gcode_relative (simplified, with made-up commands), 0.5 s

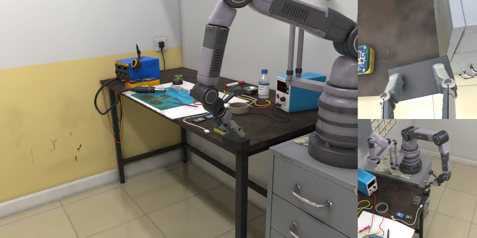R 235 -230 802, -64 -10 -77, -15 99 0, 40. Camera 897 554 1208, -47 -82 -33, -85 52 -5

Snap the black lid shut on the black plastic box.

G91 G1 X23.1 Y3.9 Z49.8 A-0.1 B0.2 C0.0 S92.0
